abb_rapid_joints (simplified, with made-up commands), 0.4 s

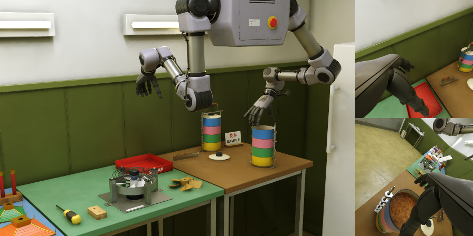R joints -23 36 114 72 -87 -92, 234 -313 216, 0 3 -100, -23 97 3, 96, tips 16 -32 113, 27 115 119, 5 118 118, -17 116 116, -45 123 84. L joints -5 -4 132 12 -87 10, 423 195 381, 4 -34 -94, -100 -3 -3, 96, tips 15 12 123, 26 -105 124, 5 -106 125, -16 -106 122, -40 -102 103. Torso joints 783. Base. Camera -1318 1079 664, 85 -49 -20, -50 -86 -1
T_ROB_R: MoveAbsJ [-22.7,36.4,114.2,71.8,-87.2,-91.6], v10, fine, tool0;
T_ROB_R: g_MoveTo 96.0;
T_ROB_R: Set_thumb [16.0,-31.9,112.8];
T_ROB_R: Set_index [27.0,115.1,118.6];
T_ROB_R: Set_middle [5.0,117.7,117.7];
T_ROB_R: Set_ring [-17.2,116.5,115.7];
T_ROB_R: Set_little [-44.5,123.1,84.5];
T_ROB_L: MoveAbsJ [-5.3,-3.9,132.0,12.0,-86.6,9.9], v10, fine, tool0;
T_ROB_L: g_MoveTo 96.0;
T_ROB_L: Set_thumb [15.0,12.0,123.1];
T_ROB_L: Set_index [25.9,-105.4,124.4];
T_ROB_L: Set_middle [5.0,-106.2,125.3];
T_ROB_L: Set_ring [-16.1,-106.3,121.7];
T_ROB_L: Set_little [-39.7,-102.0,103.2];
Set_torso [782.6];
Set_base [0.0,0.0,0.0];

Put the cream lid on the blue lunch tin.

T_ROB_R: MoveAbsJ [-22.2,38.1,117.3,73.4,-86.9,-86.8], v60, fine, tool0;
T_ROB_R: Set_thumb [15.4,-19.4,119.1];
T_ROB_R: Set_index [26.2,105.2,124.8];
T_ROB_R: Set_middle [5.0,110.3,124.0];
T_ROB_R: Set_ring [-16.3,107.5,121.4];
T_ROB_R: Set_little [-42.6,114.6,93.6];
Set_base [0.1,0.1,0.0];
